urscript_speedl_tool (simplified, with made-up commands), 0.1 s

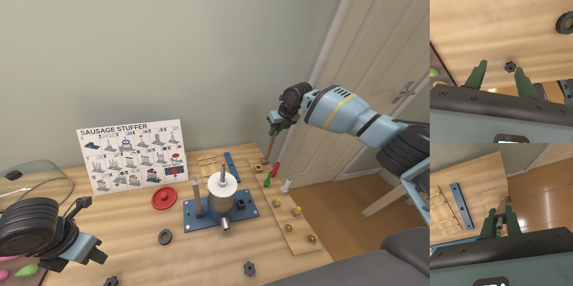R 274 390 541, -5 96 26, 98 0 17, 18. L -336 487 102, 0 100 -1, 98 0 -19, 54. Base. Head -12 40. Camera 1362, 0 64 77, 100 0 0

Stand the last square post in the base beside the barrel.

right: speedl(in_tool([0.017, 0.000, -0.063, 0.00, 0.00, 0.00]), a=5)
right: rq_move(255)
left: speedl(in_tool([0.000, 0.000, 0.000, 0.00, 0.00, 0.00]), a=5)
left: rq_move(129)
set_base([0.000, 0.000, 0.00])
set_head([0.00, 0.00])
